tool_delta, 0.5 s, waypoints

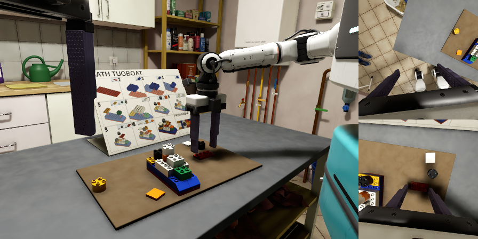R 87 272 693, 0 100 0, 80 0 60, 70. L -135 83 205, 0 100 0, 32 0 95, 128. Base. Camera 318, 1 26 97, 100 -3 0

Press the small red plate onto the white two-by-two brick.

R502504510500500499500 L500500500 B500500500
